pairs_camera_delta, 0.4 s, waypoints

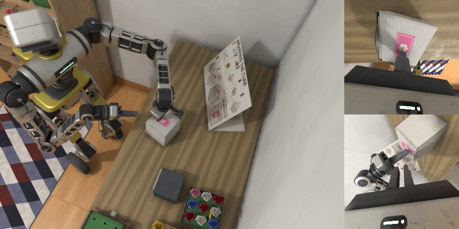R -168 -3 1234, 91 3 41, -41 17 90, 12. L -56 12 1302, -12 41 90, -63 67 -39, 0. Base. Camera 1290, 4 -48 -88

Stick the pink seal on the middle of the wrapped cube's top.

R: position x=-1 y=+0 z=-1 rotation rx=+0.0 ry=-0.1 rz=+0.0 | L: position x=-5 y=+0 z=+6 rotation rx=-0.2 ry=+0.2 rz=-0.1 | base forward=+0 left=+0 turn_left=+0.0
